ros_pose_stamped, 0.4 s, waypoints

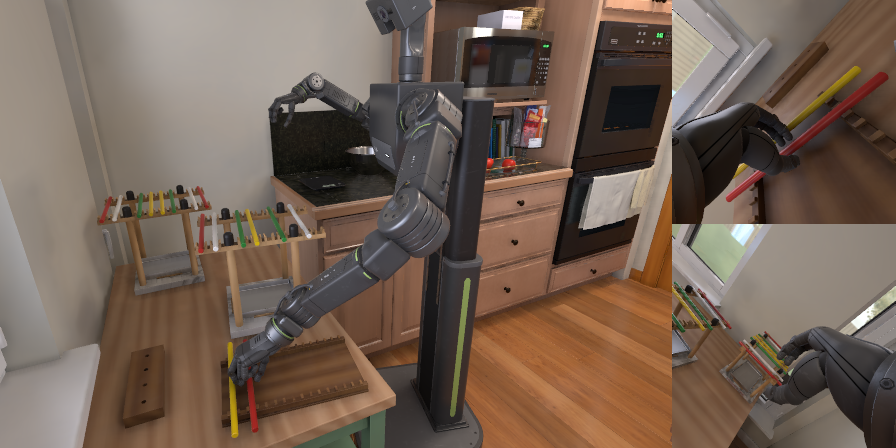R 392 -389 491, 34 19 -92, 81 44 39, 38, tips 12 13 105, 20 64 106, 5 65 106, -8 34 56, -18 33 50. L 511 355 29, 16 2 -99, -98 -12 -16, 21, tips 13 -23 105, 19 -56 106, 5 -56 105, -8 -34 55, -18 -33 50. Base. Camera 423 1023 614, -15 -93 -35, -99 17 -2
right_pose: {position: {x: 0.3916, y: -0.3894, z: 0.4915}, orientation: {x: 0.501, y: 0.843, z: 0.170, w: 0.101}}
right_gripper: {position: 0.0385}
right_thumb: {thumb_x: 0.0121, thumb_y: 0.0134, thumb_z: 0.1047}
right_index: {index_x: 0.0205, index_y: 0.0643, index_z: 0.1059}
right_middle: {middle_x: 0.0055, middle_y: 0.0646, middle_z: 0.1055}
right_ring: {ring_x: -0.0080, ring_y: 0.0340, ring_z: 0.0556}
right_little: {little_x: -0.0176, little_y: 0.0325, little_z: 0.0502}
left_pose: {position: {x: 0.5108, y: 0.3549, z: 0.0294}, orientation: {x: -0.748, y: 0.659, z: -0.051, w: 0.060}}
left_gripper: {position: 0.0208}
left_thumb: {thumb_x: 0.0128, thumb_y: -0.0226, thumb_z: 0.1049}
left_index: {index_x: 0.0194, index_y: -0.0559, index_z: 0.1056}
left_middle: {middle_x: 0.0050, middle_y: -0.0560, middle_z: 0.1051}
left_ring: {ring_x: -0.0082, ring_y: -0.0339, ring_z: 0.0553}
left_little: {little_x: -0.0176, little_y: -0.0332, little_z: 0.0503}
base: {forward: 0.0000, left: 0.0000, turn_left: 0.000}

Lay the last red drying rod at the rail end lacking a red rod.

right_pose: {position: {x: 0.3918, y: -0.3895, z: 0.4913}, orientation: {x: 0.501, y: 0.843, z: 0.170, w: 0.101}}
right_gripper: {position: 0.0384}
right_thumb: {thumb_x: 0.0122, thumb_y: 0.0130, thumb_z: 0.1047}
right_index: {index_x: 0.0204, index_y: 0.0639, index_z: 0.1059}
right_middle: {middle_x: 0.0054, middle_y: 0.0647, middle_z: 0.1055}
right_ring: {ring_x: -0.0080, ring_y: 0.0340, ring_z: 0.0557}
right_little: {little_x: -0.0174, little_y: 0.0325, little_z: 0.0503}
left_pose: {position: {x: 0.5111, y: 0.3553, z: 0.0289}, orientation: {x: -0.748, y: 0.659, z: -0.053, w: 0.061}}
left_gripper: {position: 0.0086}
left_thumb: {thumb_x: 0.0128, thumb_y: -0.0286, thumb_z: 0.1049}
left_index: {index_x: 0.0204, index_y: -0.0499, index_z: 0.1056}
left_middle: {middle_x: 0.0050, middle_y: -0.0510, middle_z: 0.1051}
left_ring: {ring_x: -0.0082, ring_y: -0.0338, ring_z: 0.0549}
left_little: {little_x: -0.0180, little_y: -0.0333, little_z: 0.0496}
base: {forward: 0.0000, left: 0.0001, turn_left: 0.000}
